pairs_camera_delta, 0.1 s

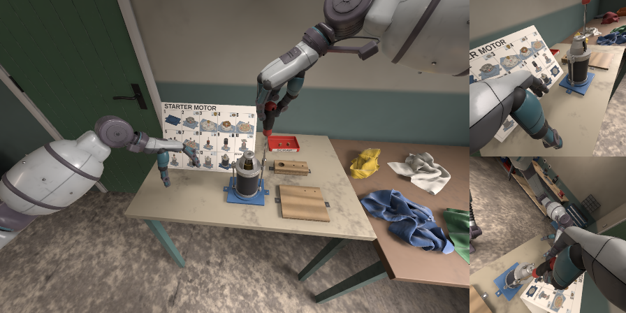R 100 -119 479, -7 63 77, -97 13 -20, 11, tips 15 37 152, 23 81 154, 9 56 79. L -197 58 649, 23 83 50, -66 51 -55, 111, tips 21 8 153, 34 -123 155, 9 -124 154. Base. Camera 612, 0 -73 -69

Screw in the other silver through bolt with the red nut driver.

R: position x=+2 y=+3 z=+5 rotation rx=+0.5 ry=+15.3 rz=+14.4 grip=-11 thumb thumb_x=+11 thumb_y=+41 thumb_z=-18 index index_x=+8 index_y=-41 index_z=-19 middle middle_x=+0 middle_y=+0 middle_z=+0 | L: position x=+1 y=-1 z=+0 rotation rx=+0.1 ry=-0.1 rz=+0.0 grip=+1 thumb thumb_x=+0 thumb_y=-1 thumb_z=+0 index index_x=+0 index_y=+0 index_z=+0 middle middle_x=+0 middle_y=+0 middle_z=+0 | base forward=+0 left=+0 turn_left=+0.0
